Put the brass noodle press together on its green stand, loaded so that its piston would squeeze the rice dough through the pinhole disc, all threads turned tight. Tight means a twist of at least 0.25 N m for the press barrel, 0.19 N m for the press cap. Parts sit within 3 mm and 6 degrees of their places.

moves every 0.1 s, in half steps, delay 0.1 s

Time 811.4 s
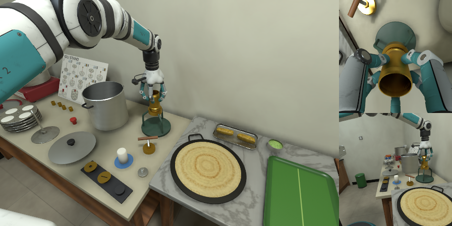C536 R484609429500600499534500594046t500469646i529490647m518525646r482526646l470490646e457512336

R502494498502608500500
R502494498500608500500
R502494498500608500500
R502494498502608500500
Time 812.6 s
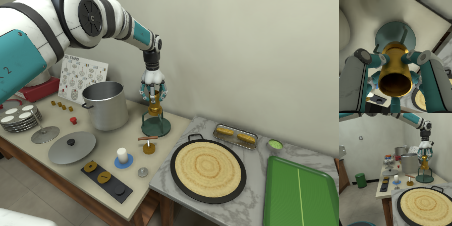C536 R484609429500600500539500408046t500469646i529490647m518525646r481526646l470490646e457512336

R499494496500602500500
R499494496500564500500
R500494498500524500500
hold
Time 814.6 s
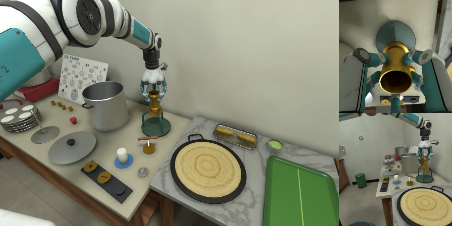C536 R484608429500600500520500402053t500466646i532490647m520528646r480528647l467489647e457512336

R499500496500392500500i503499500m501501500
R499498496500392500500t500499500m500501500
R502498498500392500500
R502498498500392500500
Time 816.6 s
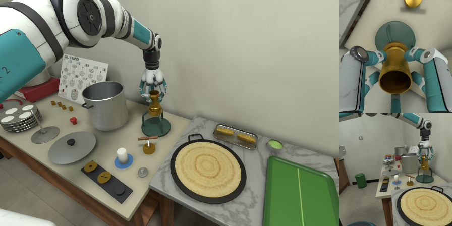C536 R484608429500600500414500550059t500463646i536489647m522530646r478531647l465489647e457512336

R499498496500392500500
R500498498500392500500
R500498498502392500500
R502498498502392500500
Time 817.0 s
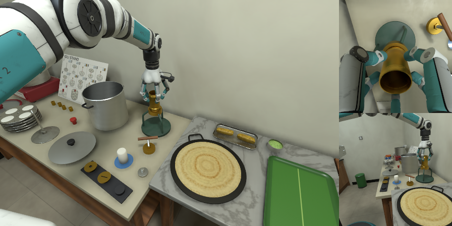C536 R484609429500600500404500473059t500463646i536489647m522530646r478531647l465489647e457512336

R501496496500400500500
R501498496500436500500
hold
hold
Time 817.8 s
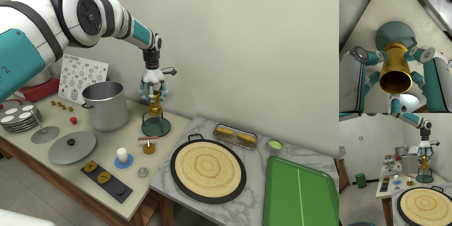C536 R484608429500600500434500425059t500463646i535489647m522530646r478530647l465489647e457512336

R500504498500504500500t500508500i491503500m495494500r505492500l509503500
R500502498500506500500t500510500i494502500m494492500r506491500l509503500
R501500496500516500500t500505500i500499500m497496500r500501500l499500500
R501500496500552500500t500502499i495502498m498497499r502496498l504501498
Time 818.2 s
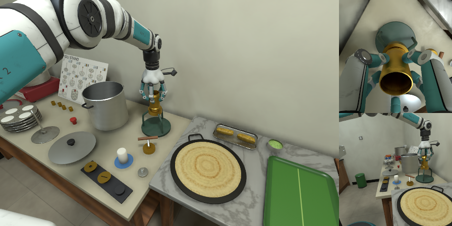C536 R484609429500600500430500429048t500469648i531490647m519526647r481526648l469491647e457512336

R501500496500588500500t500507496i488504495m494492495r506490495l511503495
R500500498500606500500t500511494i483507492m490487492r510485492l518505492
R500498498500608500500t500512494i483506492r510485492l518505492
R500498498500608500500
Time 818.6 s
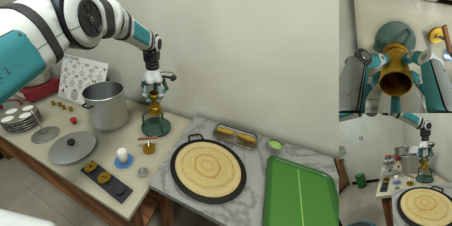C536 R484609429500600500400500492046t500469646i529490646m519525646r482525646l470491646e457512336

R502498498500610500500r509486493l517504493
R502496498500610500500m490488494
R502496498500608500500t500511496i484507493
R502496498502608500500
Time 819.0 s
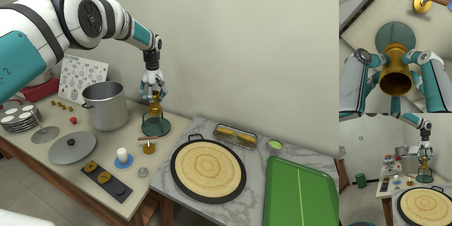C536 R484609429500600500425500566046t500469646i529490646m519525646r482525646l470491646e457513336

R500496498502608500500
R500496498500608500500
R502496498500610500500
R502496498500610500500
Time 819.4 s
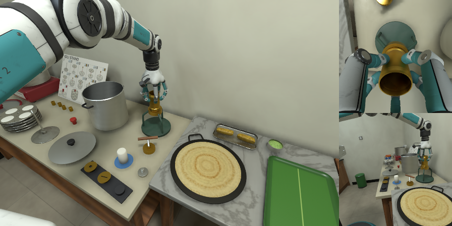C536 R484609429500600500495500600046t500469646i529490646m518525646r482525646l470491646e457512336

R502496498500608500500
R502496498500608500500
R502496498502608500500
R502496498502608500500
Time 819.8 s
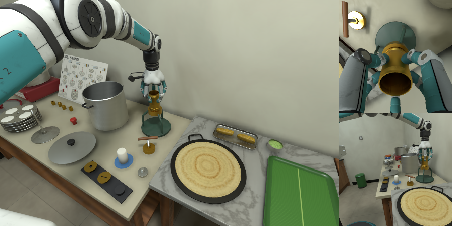C536 R484609429500600500568500574046t500469646i529490646m518525646r482525646l470491646e457512336

R502496498500610500500
R502496498500610500500
R502496498500608500500
R502496498500608500500
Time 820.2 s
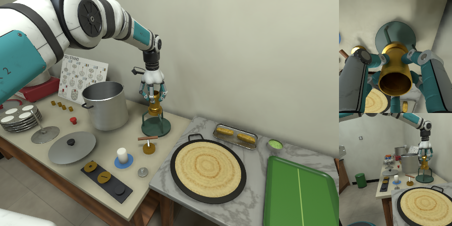C536 R484609429500600500600500503046t500469646i529490646m518525646r482525646l470491646e457512336

R502496498500608500500t500512495i484506493m490489494r509486493l518503493
R502496498502608500500
R502496498502610500500
R502496498500610500500
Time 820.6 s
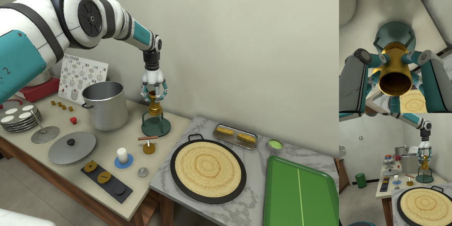C536 R484609429500600500571500430046t500469646i529491646m518525646r481525646l470490646e457512336

R502496498500608500500
R502496498500608500500
R500494498500602500500
R500494498500564500500
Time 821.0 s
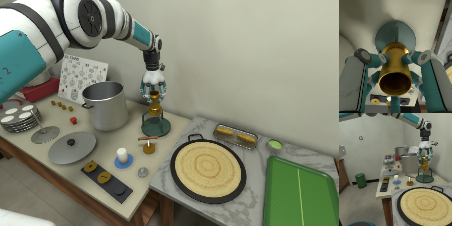C536 R484610429500600500501500400046t500469646i529491646m518525646r481525646l470490646e457512336

R500494498500524500500
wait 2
Rt500509496i488503495m493491495r507489495l514504494
Rt500503499i496501499m498497499r503496499l505501499
R502494498500498500500t500499500i501500500m500501500r500501500l499500500
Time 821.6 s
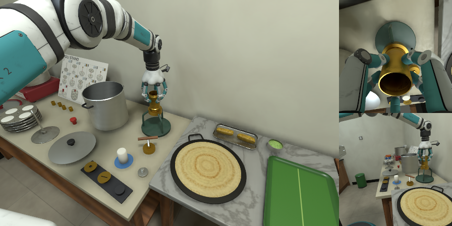C536 R484610429500600500491500400047t500469646i529491646m518526646r481525646l470490646e457512336

R501496496500496500500
R501496496500490500500t500499500m500500499r500500499
R499498496500480500500t500499500i500499500m501500500r500500499l500499500
R500498498500446500500t500497500i503499500m502502500r498502500l498499500
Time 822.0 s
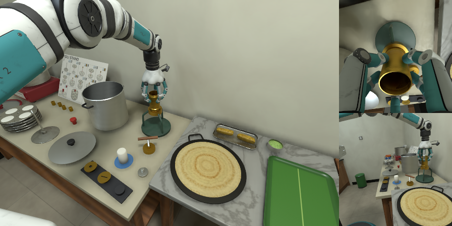C536 R484609429500600500496500400050t500467647i531491647m518527646r480527646l468490647e457512336

R500498498500414500500t500496500i504498500m503503500r497504500l496498500
R502500498500398500500m503503500r498503500l497499500
R501500496500394500500m502502500
R501498496500394500500l499500500
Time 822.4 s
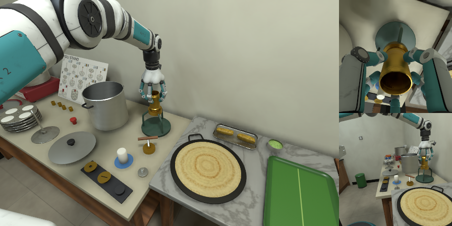C536 R484609429500600500555500417058t500463647i534489647m521530646r478530646l465488647e457513336

R499496496500394500500
R500498498500394500500i501500500
R502498498500394500500
R502498498500394500500
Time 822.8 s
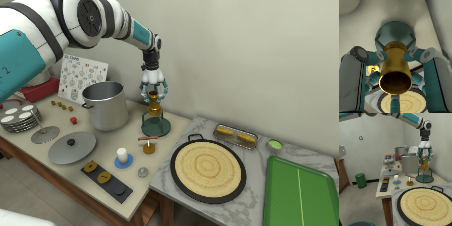C536 R484609429500600500596500471059t500463647i535489647m522531646r477530646l465488647e457512336

R501498496500394502500
R501498496500394502500
R502498498500394500500
R500498498500394500500
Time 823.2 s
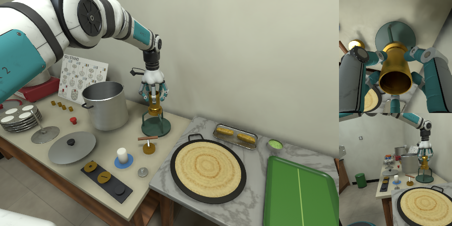C536 R484609429500600500589500546059t500463647i536489647m522531646r477530646l465488647e457512336

R500498498500394500500
R502498498500394500500
R501498496500394500500
R499498496500394500500
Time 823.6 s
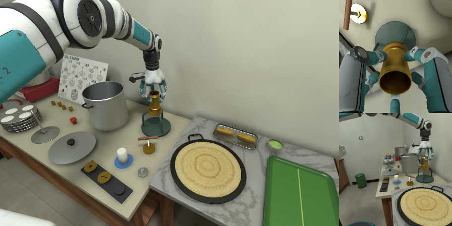C536 R484609429500600500520500598059t500463647i536489647m522531646r477530646l465488647e457512336

R500498498500396500500
R500498498500404500500
R502498498500442500500
R502496498500480500500
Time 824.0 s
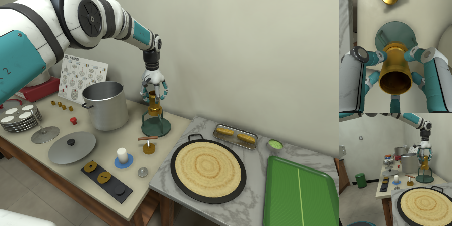C536 R484609429500600500451500587059t500463647i536489647m522531646r477530646l465488647e457512336

hold
hold
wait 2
R501500496
R501502496
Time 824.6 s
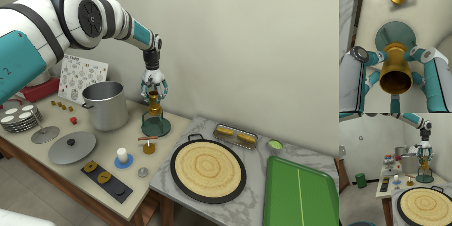C536 R484609429500600500449500586059t500463647i536489647m522531646r477530646l465488647e457512336

hold
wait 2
R500500498t500502500i497500500m499498500r501499500l503501500
R500500498500502500500t500506500i494501500m497496500r503496500l506502500
R500500498500508500500t500509500i491503500m495493500r505494500l509503500
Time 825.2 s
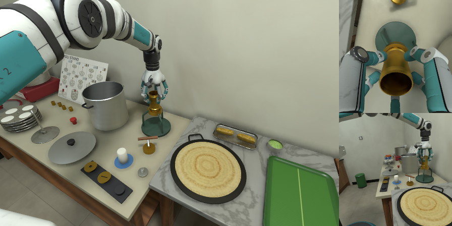C536 R484610429500600500449500586058t500463647i535489647m522530646r478530646l465488647e457513336

R502498498502518500500t500505500i495502500m494491500r507492500l505502500
R502498498502552500500t500500499i499500500m499499500r503497500
R500498498500588500500t500504498i494502497m497497498r502498498l505502497
R500500498500606500500t500509497i487505495m493492495r505493496l512504495
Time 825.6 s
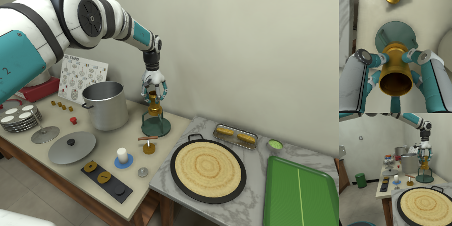C536 R484610429500600500466500594049t500468647i531489648m519526648r481526647l470490648e457512336

R500498498500608500500t500514495i482507492m489486492r508487493l518505492
R502496498500608500500i482508492r509487493l518505492
R502496498500608500500t500513495i483507492m490486493
R502496498502610500500
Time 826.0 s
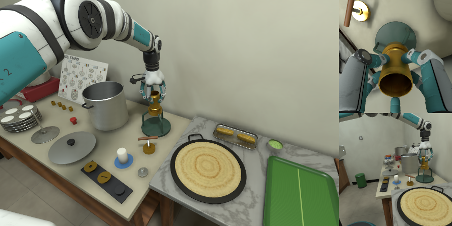C536 R484610429500600499542500591046t500469647i529490647m518526646r481525646l471491647e457513336

R502496498502610500500l518504492
R502496498502608500500
R502496498500608500500
R502496498500610500500
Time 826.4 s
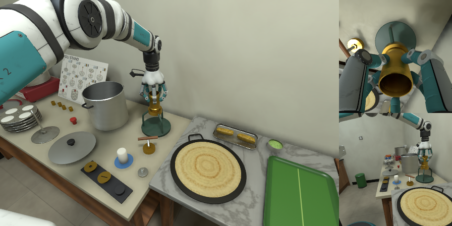C536 R484610429500600500597500523046t500470647i529490647m518526646r482525646l471491647e457513336

R502496498500610500500
R502496498502608500500
R502496498502608498500
R502496498500610498500i483509492m490486493r507486493l518502492
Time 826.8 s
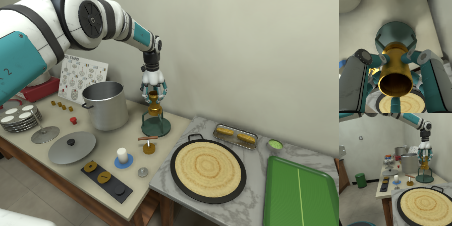C536 R484610429500600500589500455046t500470647i529489647m519526646r482526646l471492647e457513336

R502496500500604500500
R503494497500568500500i487517493m484491493r501481494l521493493
Ri488517493m482495494r498480494l523487492
Ri489519493m480497494r496479494
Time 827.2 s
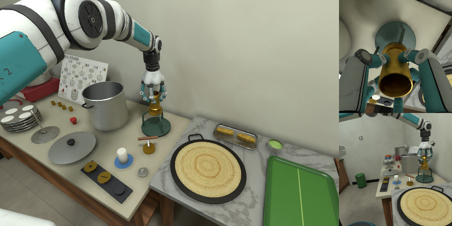C536 R484610429500600500542500409046t500469647i526485646m523520646r488529645l469500646e457513336

hold
hold
R500496498m481496493r497479493
hold
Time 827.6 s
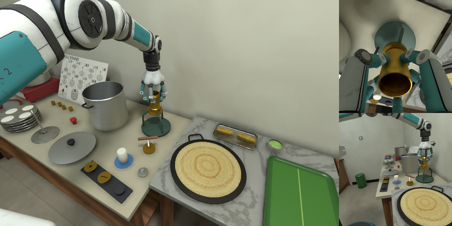C536 R484610429500600500544500410046t500469647i528488646m520523646r486528646l468498647e457513336

R500494498
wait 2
Rt500507497i493506497m493496497r502491497l513495496
Rt500499500i499500500m500499500r501500500l501500500
Ri500500499m502498500r501501500l499500500
R500496498500504500500i500501500m502499500r501501500
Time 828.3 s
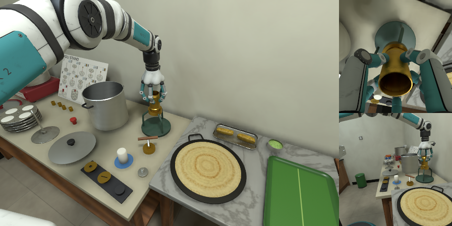C536 R484610429500600500542500409049t500467647i529487647m520525647r484529646l467499647e457513336

Rt500499500i500501500r500500499l499499500
R500496498500500500500i501501500m501499499r500501499l499499500
R502484498500494500500t500495500i505500499m503502499r497504499l495497500
R502468498500488500500t500492499i510499499m505507499r492506500l494493499
R501446496500478500500t500490500i511498500m506511500r490507501l492491500
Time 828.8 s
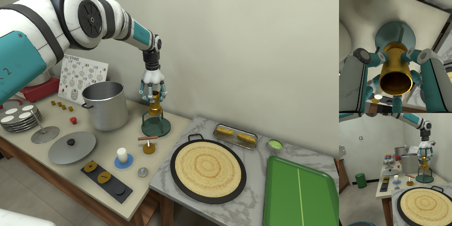C536 R484608429500600500544500410055t500464647i532487647m523526646r483531646l464497647e457511336

R498432490500468500500t500492500i509499500m504509501l493492500
R486432474500462500500m501505501r496502501l496494500
R473446453500462502500
R461470429500462502500
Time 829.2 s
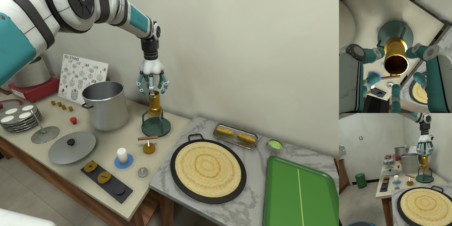C536 R482595426500600500564500423074t500455647i542486646m527536647r474537647l457487647e455498331

R454488414500464500500
R448506407500464500500
R446516407498462500500
R448528407498462500500
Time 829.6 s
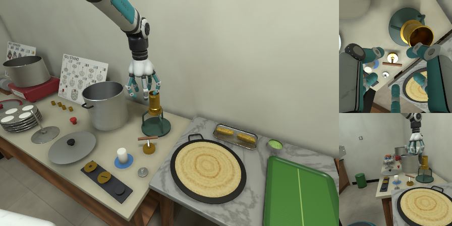C536 R472594408500600501582500443074t500455647i542486646m526536647r474537647l457486647e449479320

R451536409498462500500
R454544412498462500500
R455550416498462500500
R458560423500462500500
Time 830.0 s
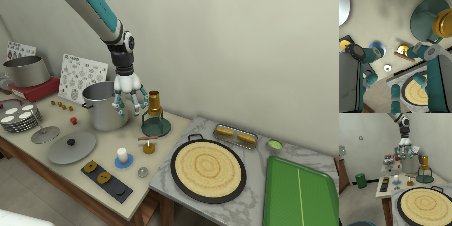C536 R461602389500600500595500469074t500455647i543486646m526536647r474537647l457486647e445472313

R461570429500462500500
R468578438500464502500
R475584450498464502500
R482578465500464500500
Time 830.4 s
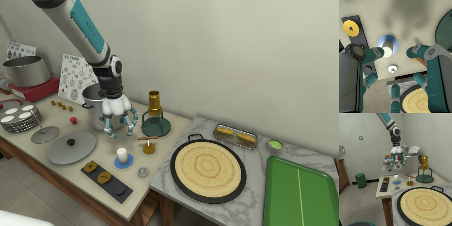C536 R454616377500600500600500493074t500455647i543486646m526536647r474537647l457486647e444473314

R489566480500466500500
R497546488500476500500
R501528496500488500500
R502512498
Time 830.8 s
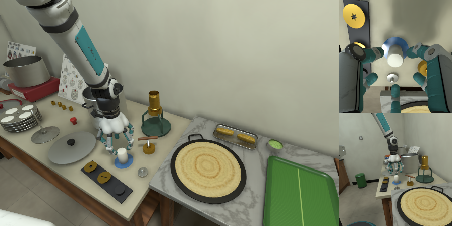C536 R451631372500600500598500517074t500455647i543486646m526536647r474537647l457486647e443480322

hold
hold
R502498498
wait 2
R502500498
R503500497
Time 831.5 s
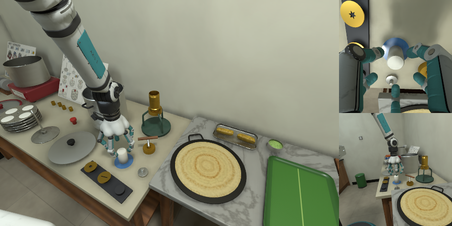C536 R451632372500600500598500518074t500455647i543486646m526536647r474537647l457486647e444481322

hold
hold
hold
R500508500t500504500i497501500m498497500r502497500l503501500
R500518500t500508500i494502500m496494500r504494500l506502500
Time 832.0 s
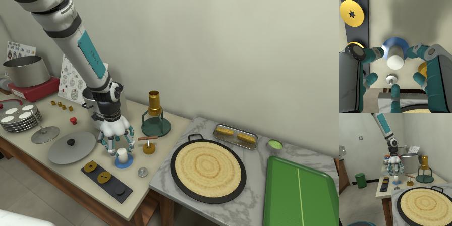C536 R451633372500600500598500518074t500455647i542486646m526536647r474536647l457486647e444481323

R502530498t500511500i491503500m494492500r506491500l509503500
R502538498t500511500i490504500m493491500r507490500l511503500
R502534498t500511500i489504500m493491500r507490500l511503500
R500520498t500511500i489504500m493490500r507490500l511504500
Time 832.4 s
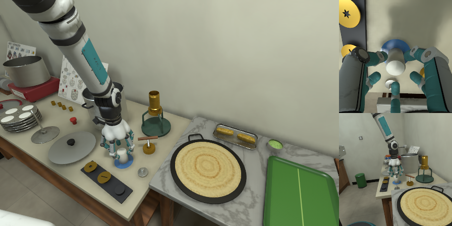C536 R451640372500600499598500518051t500467647i533489647m520527647r480527647l467489647e444487326

R500508498t500506500i489503500m496495500r504495500l510503500
Rt500504499i495501500m496495499r504495499l505502500
Ri499500500m498498499r502497499l502500500
Rt500506497i495502497m495493497r505493496l506502497
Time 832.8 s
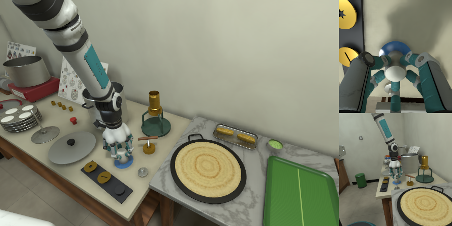C536 R451642372500600500598500518037t500474647i525492647m516522647r485522647l474492647e444487327

Rt500508497i492503496m494492496r506491496l509503496
Rr506491496
hold
Rl508503496
R502498498500498502500
R502496500500494502500
R502492500500488500500
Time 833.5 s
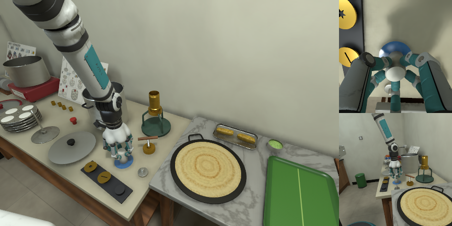C536 R451642372500600500598500518033t500476646i525492647m514520647r485520647l476492647e444488327

R502482498502478500500
R502470498500468500500t500504498i492503496m496494497
R504442501500464500500
R506416507500464500500
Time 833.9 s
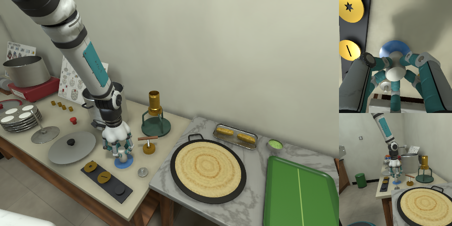C536 R451637372500600500593500537032t500477646i524492646m514520646r486520647l476492646e444483324

R512400516500464500500
R518398525500464500500
R522400536500464500500
R526404543500464500500
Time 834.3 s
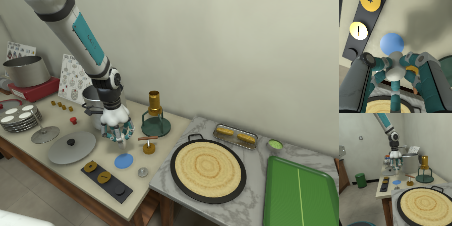C536 R454617376500600501580500560031t500477646i524492646m514520646r486520647l475492646e444472314

R532410550498462500500
R535414558498462500500
R539422565500464500500
R542426568500464500500
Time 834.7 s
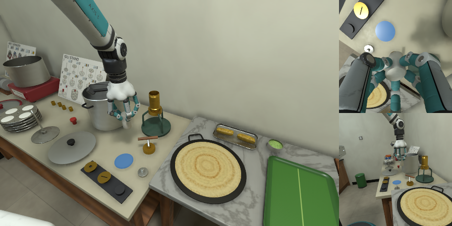C536 R460598388500600500560500580031t500477646i524492646m514520646r486519647l475492646e445470311

R545434574500464500500
R546440578500464500500
R549450581500464500500
R549456583502464500500
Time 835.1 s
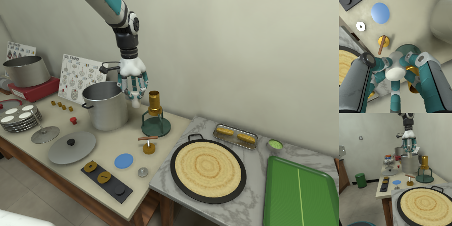C536 R470585405500600500537501593031t500477646i524492646m514520646r486519647l475492646e449477318

R549468581502464500500
R548478577502466500500
R542498568502468500500t500502499m497493497r503494497
R533512556502470500500
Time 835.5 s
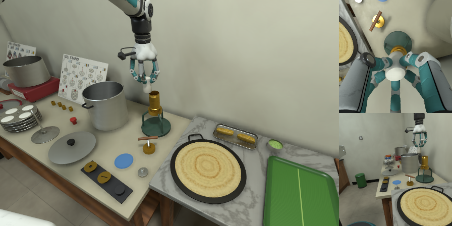C536 R480579422500600500512500599031t500477646i524492646m514520646r486519647l475492646e454493328

R522520534502476500500
R511518514502486500500i493504497m497494497
R502510502
R500502498
